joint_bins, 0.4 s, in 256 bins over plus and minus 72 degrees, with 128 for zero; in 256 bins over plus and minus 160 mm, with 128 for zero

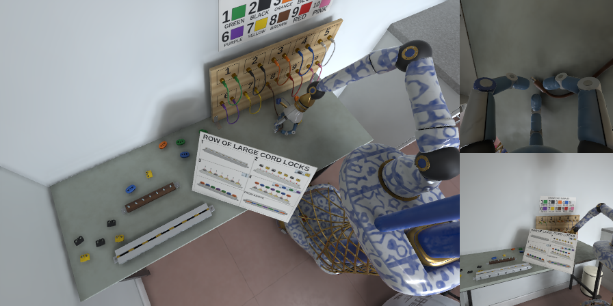R joints 12 68 40 101 -10 22 93, 461 277 14, -13 52 -84, 20 -82 -54, 25, tips 0 -21 133, 18 10 132, -18 10 133. Torso joints 587. Base. Camera -8 707 1016, 38 -16 -91, -29 -95 4

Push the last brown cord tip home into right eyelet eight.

127 130 127 127 128 127 128 47 128 128 128 128 128 128 128 128 128 128 128 128 128
